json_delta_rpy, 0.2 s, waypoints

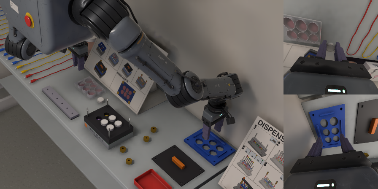R 490 -329 84, 0 0 -100, -100 -2 0, 58. L 320 360 69, 0 1 -100, 0 100 1, 29. Base. Camera -609 -1149 1381, 51 58 -64, 77 -63 4

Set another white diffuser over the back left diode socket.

{"right": {"position": {"x": 0.2, "y": 0.1, "z": 0.1}}, "left": {"position": {"x": -3.8, "y": -14.5, "z": 51.0}, "rotation": {"roll": 0.0, "pitch": 0.0, "yaw": -1.5}, "grip": 0.00}, "base": {"forward": -0.2, "left": 0.1, "turn_left": 0.0}}
